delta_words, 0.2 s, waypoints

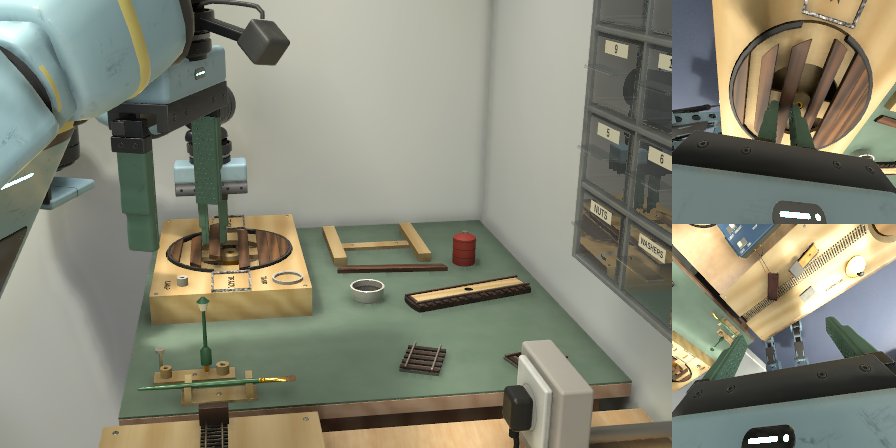R -124 197 640, 0 100 0, -25 0 -97, 110. L -197 445 1305, 1 100 0, 99 -1 13, 16. Base. Camera 1316, 0 31 95, 100 0 0

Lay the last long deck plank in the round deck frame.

L down 1 away 1 tipaway 0 close 5 B500500500
